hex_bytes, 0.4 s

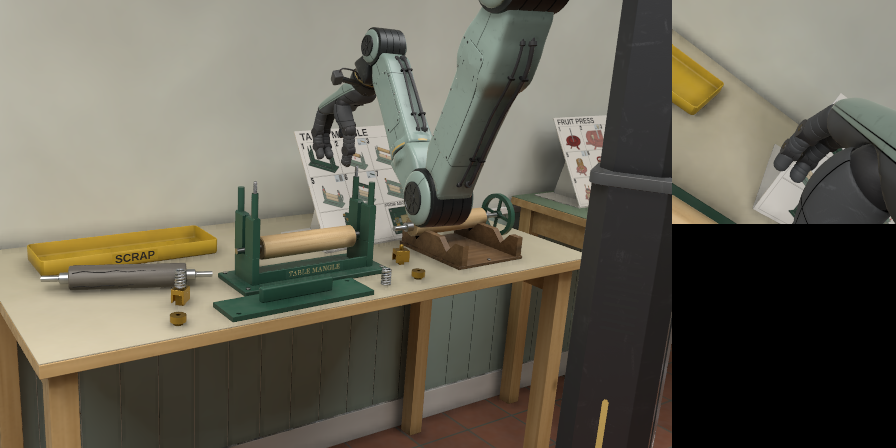R 13 300 1632, 0 100 1, -54 -1 84, 63, tips 20 15 149, 31 97 150, 8 98 150, -13 48 79. Base. Camera 558, 1 27 96, 100 -5 0

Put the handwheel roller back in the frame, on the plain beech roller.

3668818BA800800800730800800800800800800800800800800800800800800800
